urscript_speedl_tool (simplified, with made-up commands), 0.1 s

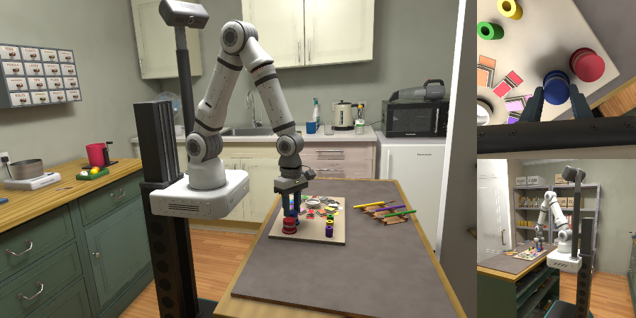R 147 418 932, 0 100 0, -80 0 -60, 37. Base. Camera 486, -2 24 97, 100 7 0

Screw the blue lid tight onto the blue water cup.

speedl(in_tool([0.000, 0.000, 0.000, 0.00, 0.00, 1.52]), a=5)
rq_move(187)
set_base([0.000, 0.000, 0.00])
